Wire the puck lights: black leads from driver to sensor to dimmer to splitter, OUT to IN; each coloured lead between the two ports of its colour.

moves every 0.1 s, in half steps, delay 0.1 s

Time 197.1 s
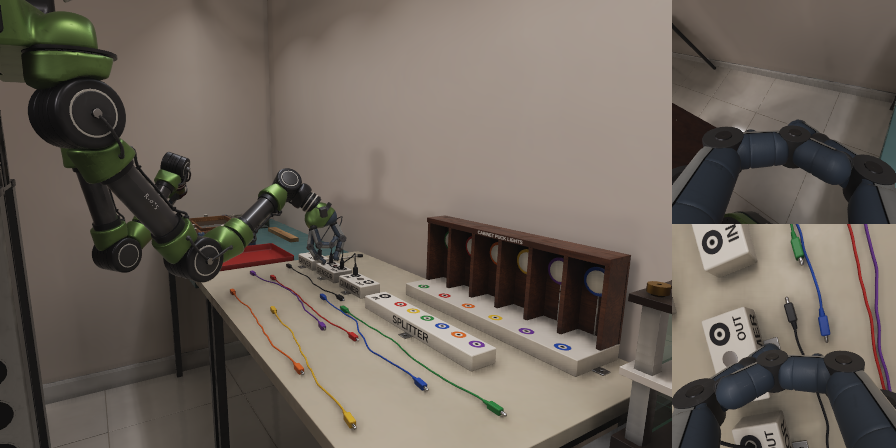C511 R498580547527590465407515467000t500489646i512478597m488525647e420565495 L336560647423557527555539573000t500511645i512521598m488475646e342581563

R499530502443464518500
R501532506443464520500
R502534508443464520500
R504534507447464519500
R503534505455468517500
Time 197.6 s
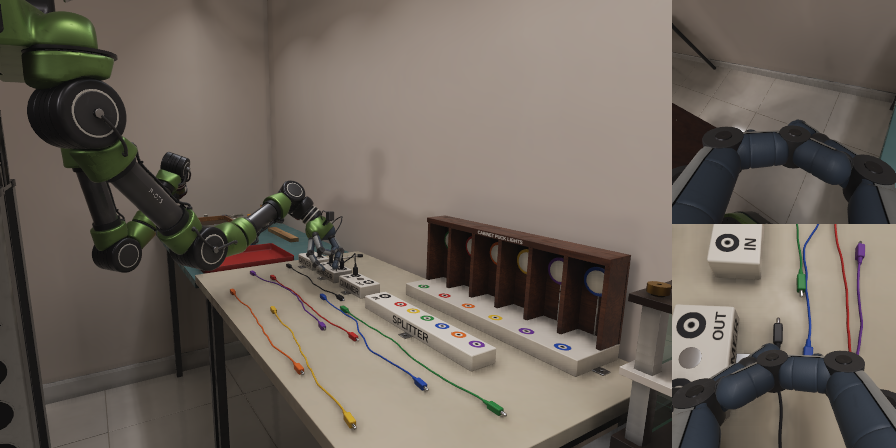C511 R498586547529572437419483444000t500489646i512478597m488525647e421560501 L336560646423557528555539573000t500511645i512521598m488475646e342581563

R505534505465474515500
R506536507478482510500
R505530505489490505500
R503520503
hold
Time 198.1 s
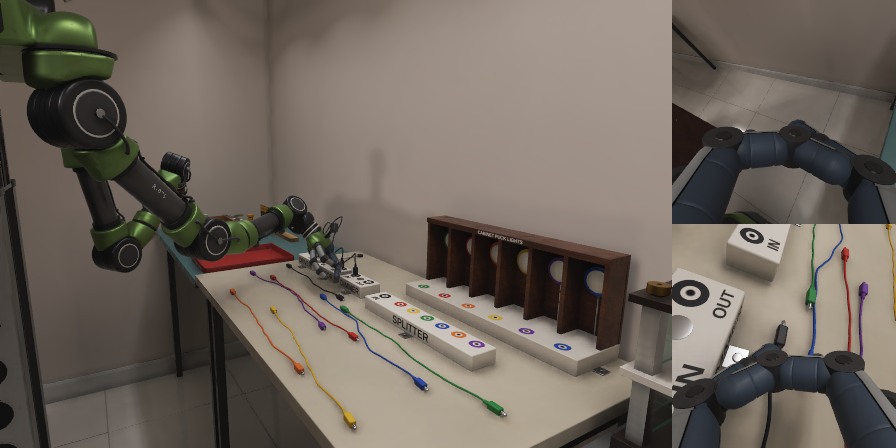C511 R499593549535557426432461438000t500489646i512478597m488525647e422557505 L336560647423557527555539573000t500511645i512521598m488475646e342581563

hold
hold
R502502489500498500500
R504506481500494500500
R507512471500490500500
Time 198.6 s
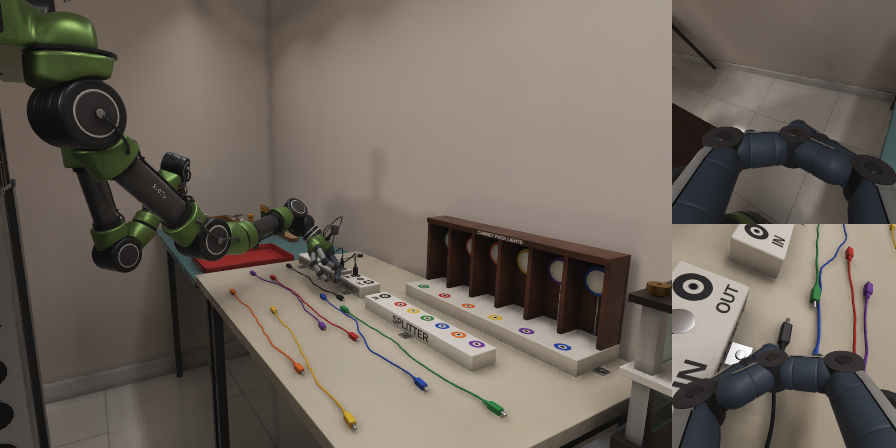C511 R499594549536557426433460437000t500489646i512478597m488525647e422556506 L336560647423557527555539573000t500511645i512521598m488475646e342581563

R510516465500486500500
R513522462502484500500
R513526462500484500500
R511528469500488500500
R507528478
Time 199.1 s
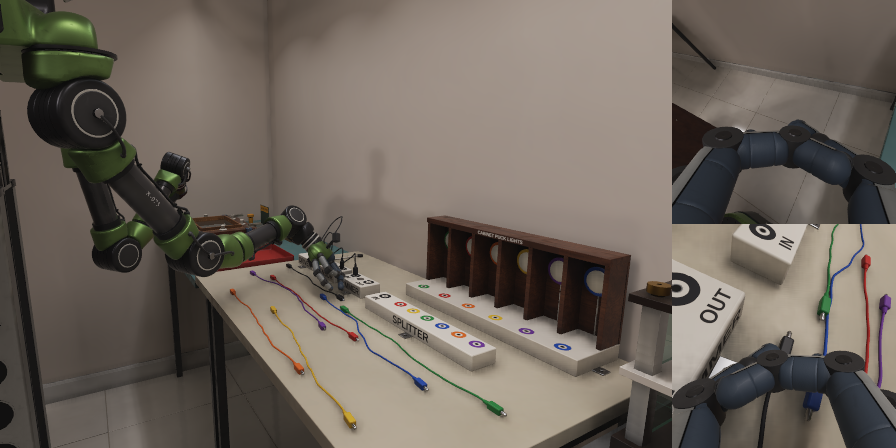C511 R502599542543557430440460431000t500489646i512478597m488525647e420563498 L336560646423557527555539574000t500511645i512521598m488475646e342581563

R505524486
R502520491
hold
hold
hold
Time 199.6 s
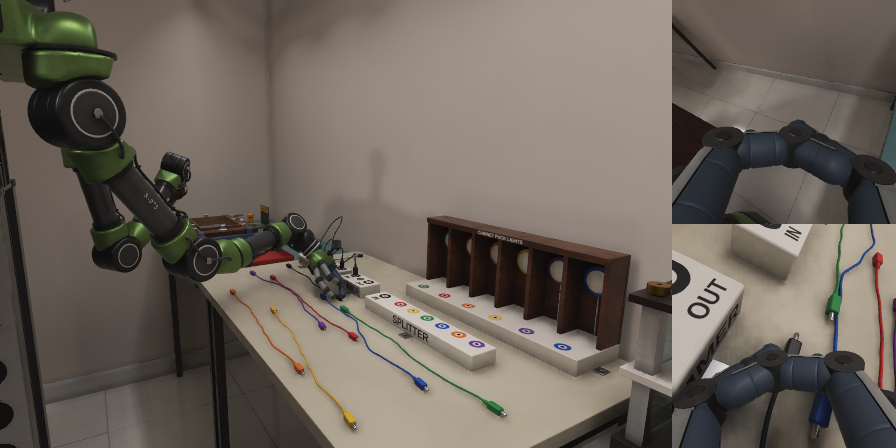C511 R503603540544557431441460429000t500490645i512478597m488525647e419565495 L336560647423557527555539574000t500511645i512521598m488475646e342581563

Rm500486500
Rm500477491
Rm500477491
Rt500509496m500478489
R499504496t500518491m500479489
Rm500479488
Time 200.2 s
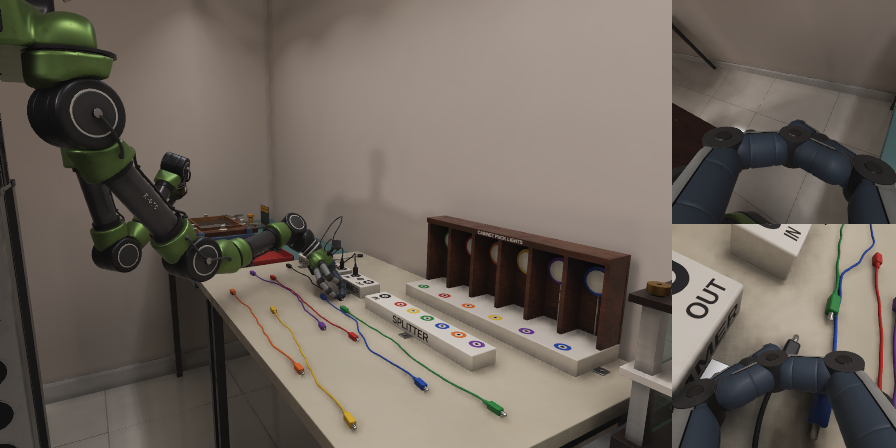C511 R503603540545557431441461429000t500490645i512478597m488511643e419565495 L336560646423557527555539574000t500511645i512521598m488475646e342581563

hold
Rt500515492m500477488
hold
hold
R499474494
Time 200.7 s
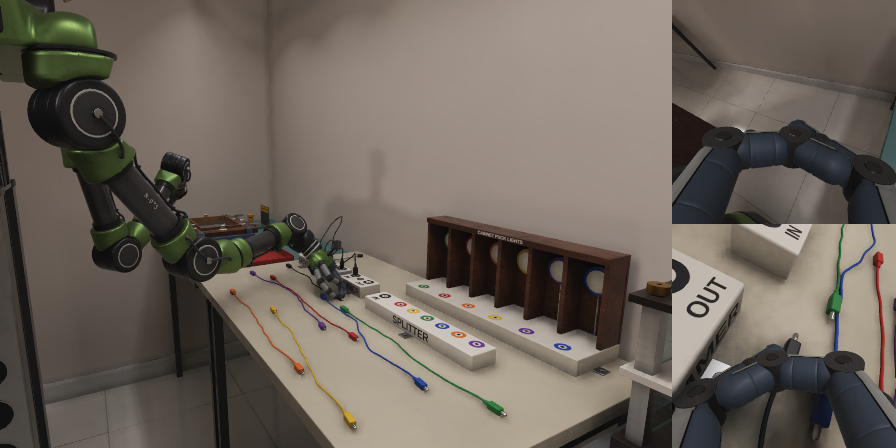C511 R503603540544557431441460429000t500492644i512478597m488512643e419565495 L336560647423557527555539573000t500511645i512521598m488475646e342581563

R496444491504502499500
R487406472514510497500
R474388451527520493500
R456394422539530491500
R443416401545534489500
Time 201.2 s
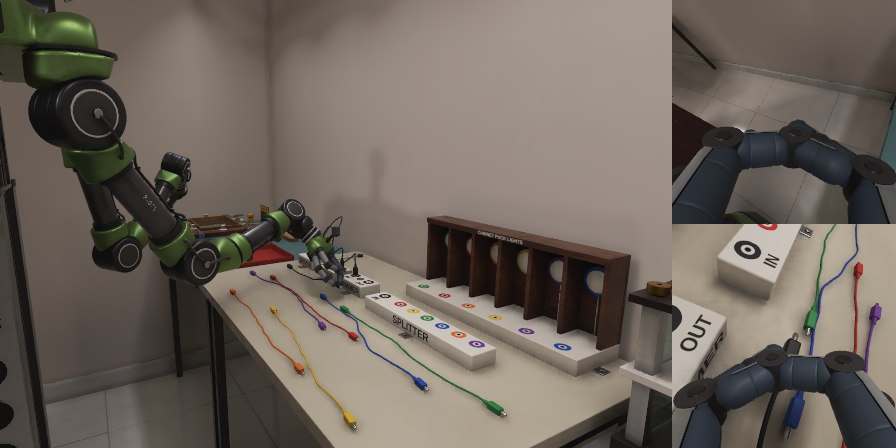C511 R501588535541563434436469430000t500492644i512478597m488512644e417569490 L336560647423557527555539573000t500511645i512521598m488475646e342581563

R435442386549538488500
R434462380551538488500
R432474381552540487500
R434480382552540487500
R437482384554540487500
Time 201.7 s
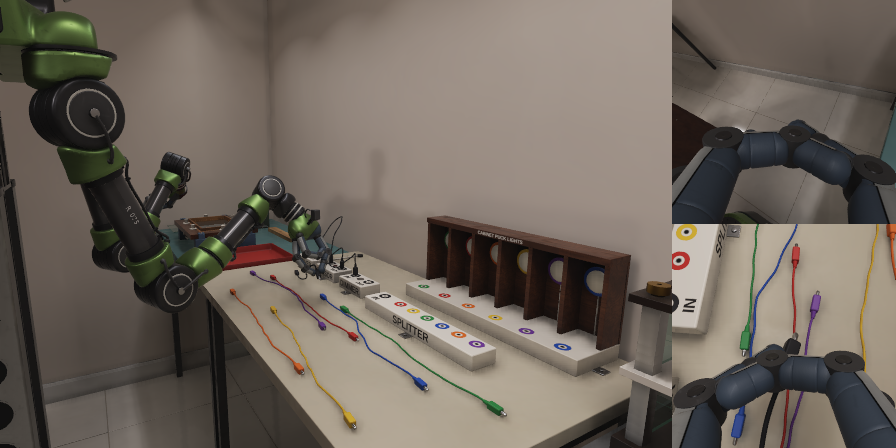C511 R489579515533580450419496441000t500492644i512478597m488512644e409577475 L336560646423557527555539574000t500511645i512521598m488475646e342581563

R447482393556540486500
R484484442557538488500
R523490501557536488500
R556496552557536488500
R571502579559534488500
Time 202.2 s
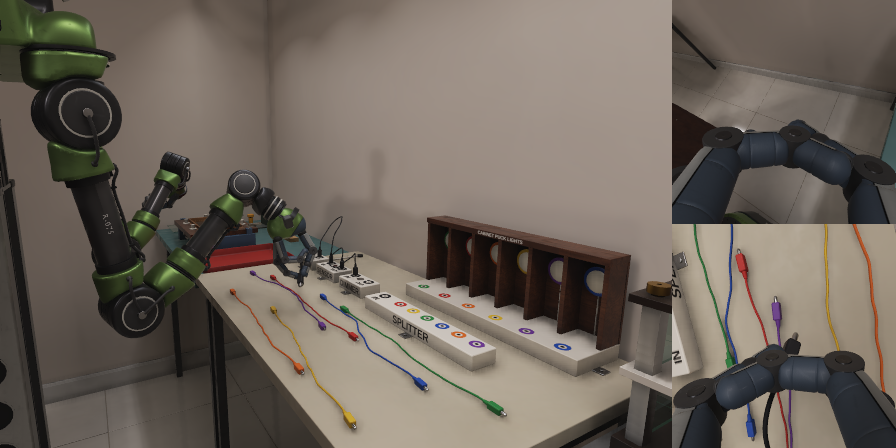C511 R481575499530593478407523471000t500492644i512478597m488512644e399582460 L336560646423557528555539574000t500511645i512521598m488475646e342581563

R578504592559534488500
R579504596559532488500
R582504599558530486500
R583506603556528486500
R588512606554526487500
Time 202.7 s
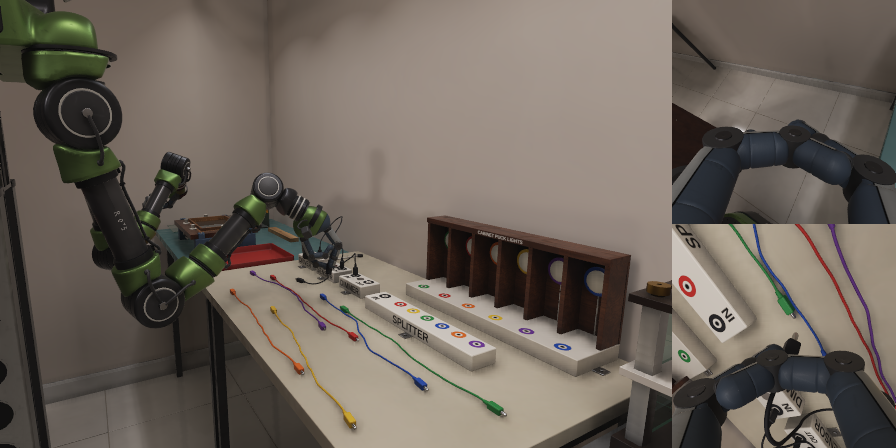C511 R498576519536593510407536507000t500492644i512478597m488512644e408579467 L336560646423557528555539574000t500511645i512521598m488475646e342581563

R590520608551522490500
R585530597539516491500
R577538580527510493500
R561542557
R544540537
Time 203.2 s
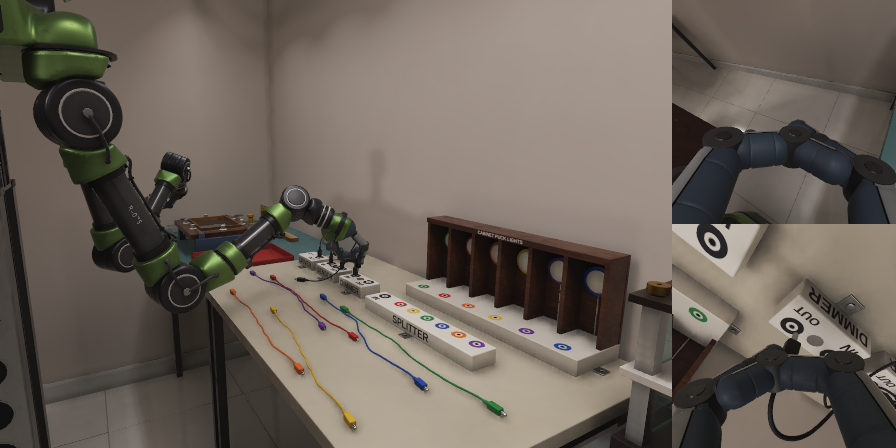C511 R517581541546583532413535533000t500492644i512478597m488512644e416575475 L336560646423557528555539573000t500511645i512521598m488475646e342581563

R525526519
R510514508
hold
hold
R498498499502500500500
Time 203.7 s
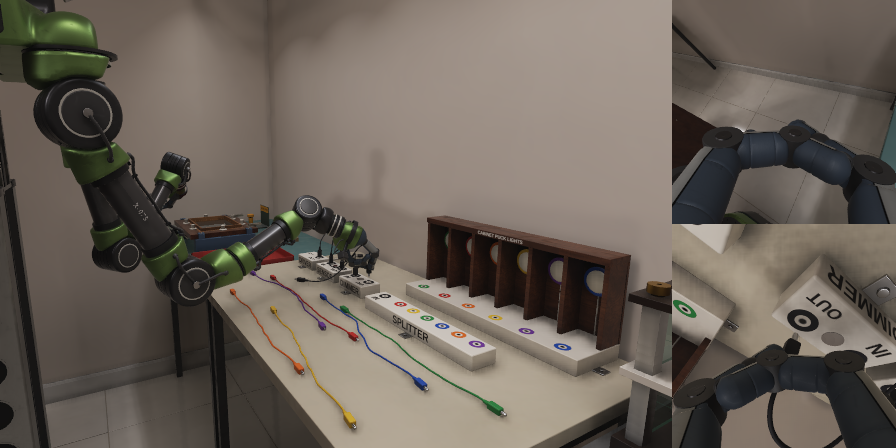C511 R523587546547582534413535535000t500492644i512478597m488512644e420573478 L336560646423557527555539574000t500511645i512521598m488475646e342581563

hold
hold
R500504498
R500510500502500500500
R500516500504500501500
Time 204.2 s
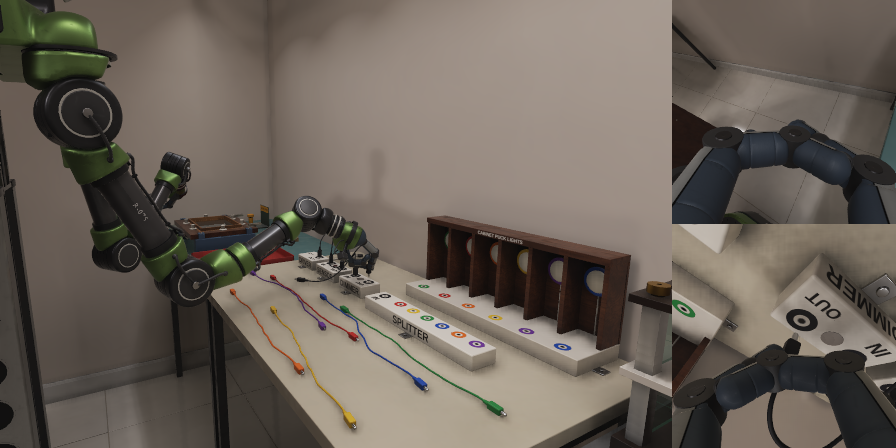C511 R523587546547581535413535535000t500492644i512478597m488512644e419573478 L336560646423557527555539574000t500511645i512521598m488475646e342581563

R500516500
R500516500
R500516498502500500500
R500516498
R498518499500504500500
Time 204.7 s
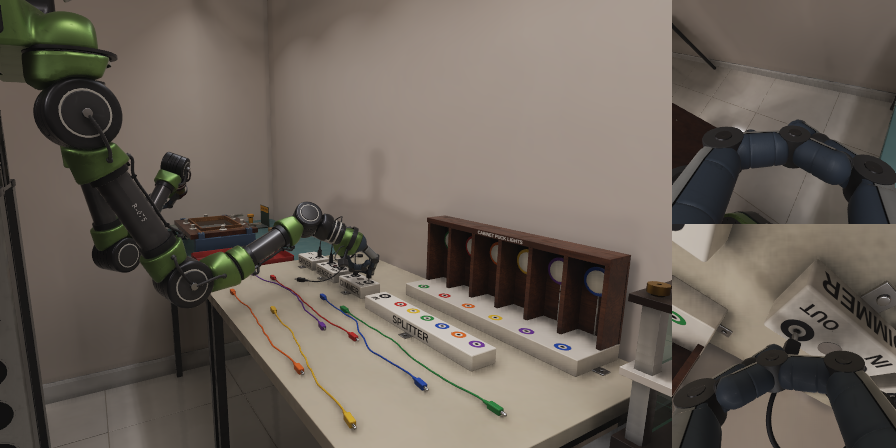C511 R523591547546581536413534536000t500492644i512478597m488512644e419573477 L336560646423557527555539574000t500511645i512521598m488475646e342581563

R496516499500522500500
R494518501500536500500
R498516500500514500500
R501516498498486500500
R501514496499494502500
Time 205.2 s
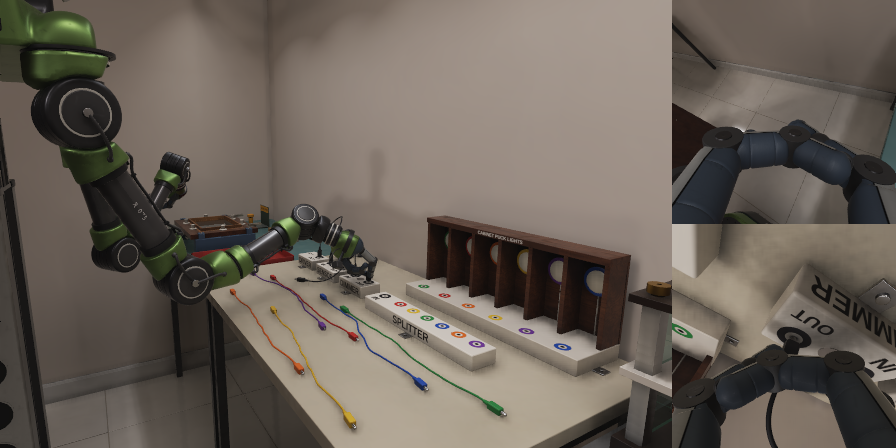C511 R522592547551580531418534545000t500492643i512478597m488512643e419573479 L336560646423558527555539573000t500511645i512521598m488475646e342581563

R498514499500518502500
R500510498500508500500
R501508498498480500500
R503508495498472500500
R503508495500480500500
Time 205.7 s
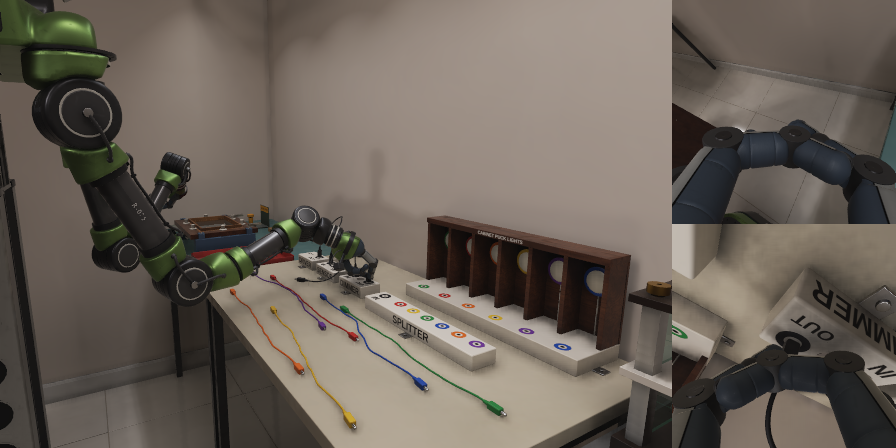C511 R523593547549581534415534541000t500492643i512478597m488512643e418573478 L336560647423557527555539573000t500511645i512521598m488475646e342581563

hold
hold
R500506498
hold
hold
R500512498
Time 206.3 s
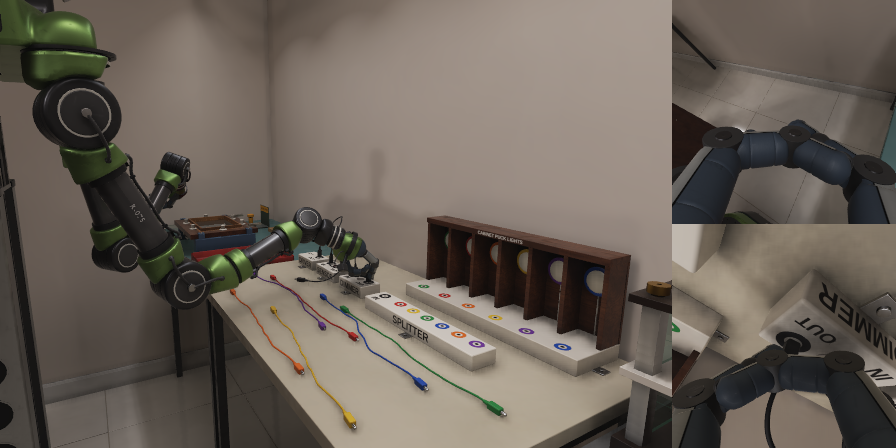C511 R523593547547580537413535536000t500492643i512478597m488512643e418574477 L336560646423557527555539574000t500511645i512521598m488475646e342581563

R500516498
R500518498
R500516498
R500506498
R500496498
hold
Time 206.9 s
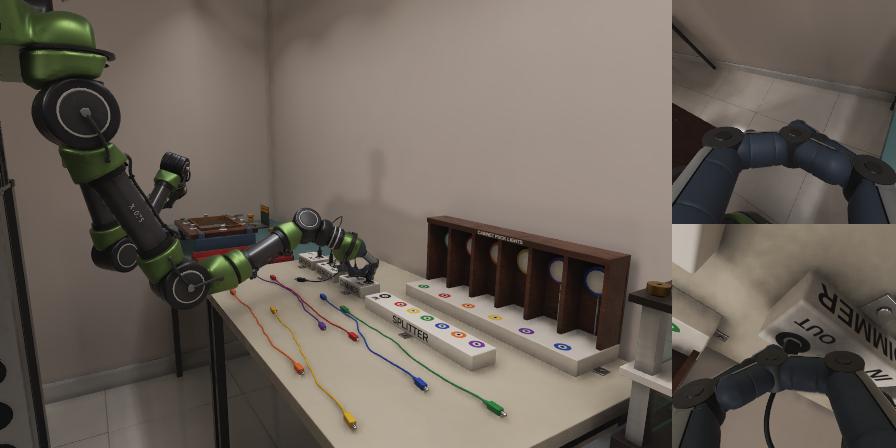C511 R523593547547580537413535536000t500492643i512478597m488512643e418574476 L336560646423557528555539574000t500511645i512521598m488475646e342581563

R500496498
hold
hold
Rt500494504m500513499
Rt500491505m500510497
Rt500489506m500510497
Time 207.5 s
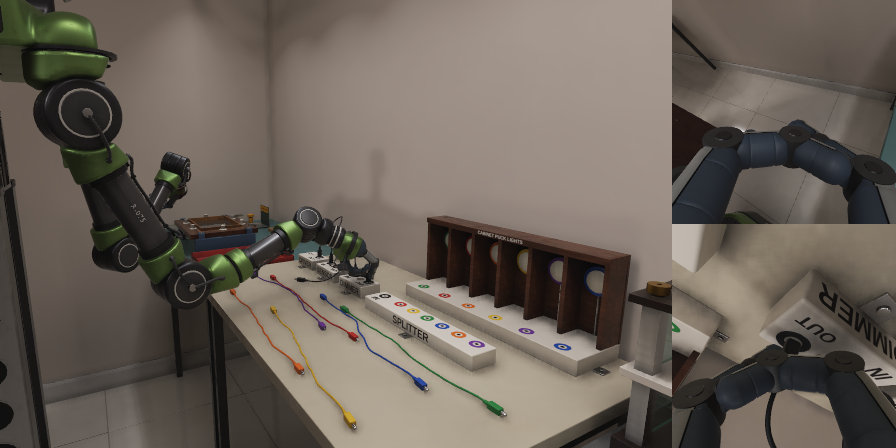C511 R523593546547581536413534536000t500492644i512478597m488513643e418574477 L336560646423557527555539574000t500511645i512521598m488475646e342581563

Rt500494503m500513499
Rt500502499m500506503
Rt500506497m500502504
Rt500506497m500497504
Rm500497503
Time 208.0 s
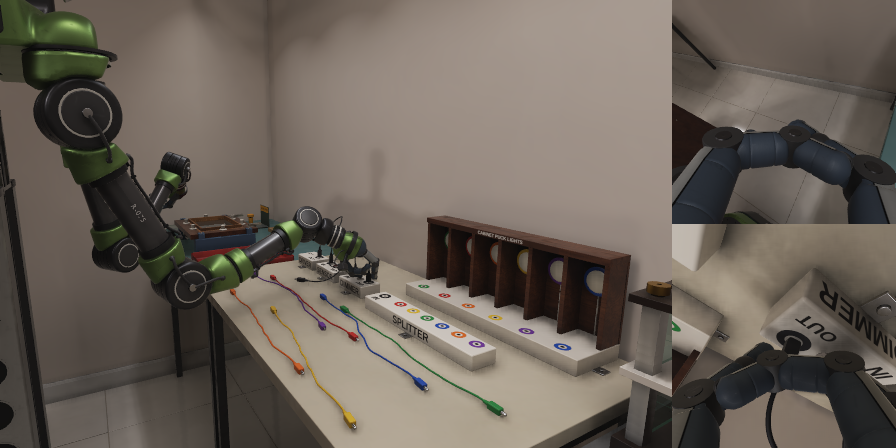C511 R523593547547581536413534536000t500486648i512478597m488527643e418574477 L336560646423557527555539574000t500511645i512521598m488475646e342581563

hold
hold
hold
R487482482
R471464466
R447440443
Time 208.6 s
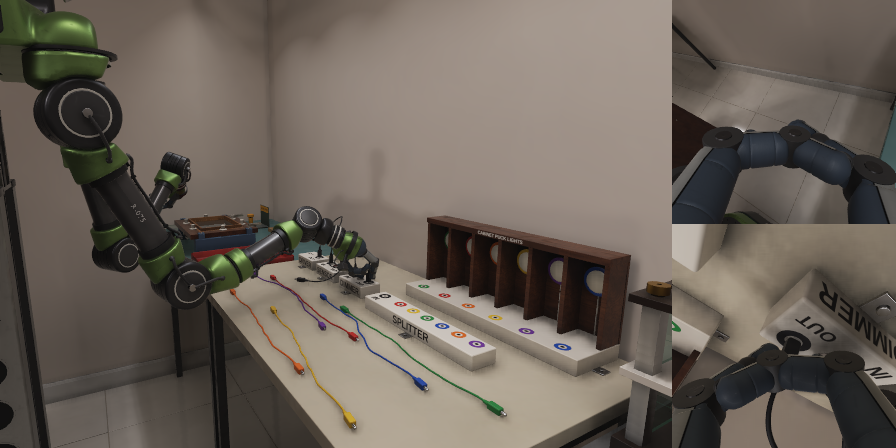C511 R522593546547581536413534536000t500489646i512478597m488524646e418574476 L336560646423557527555539574000t500511645i512521598m488475646e342581563

R431424428496500501500
R423420422478496503500
R428424423460492506500
R438436424445490509500
R450448424437488511500
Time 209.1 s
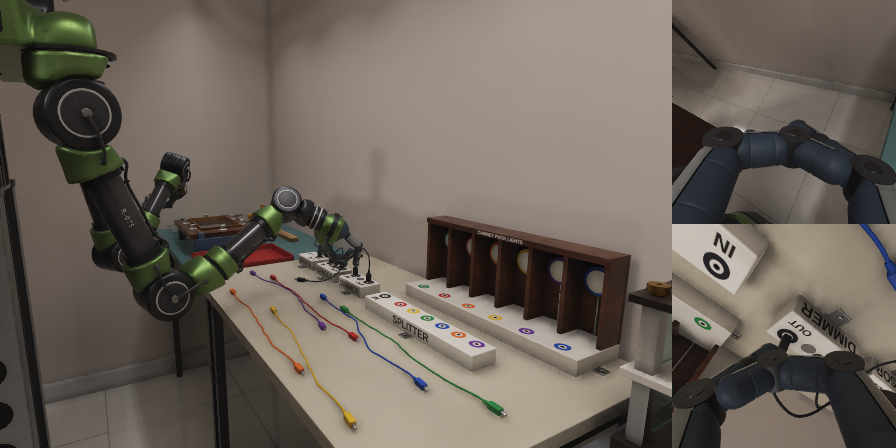C511 R509578532545584529412537531000t500489646i512478597m488524646e411578470 L336560646423557527555539574000t500511645i512521598m488475646e342581563

R460458421433484514500
R466466420434482516500
R472472418434480518500
R477478421435478520500
R481482420435476522500
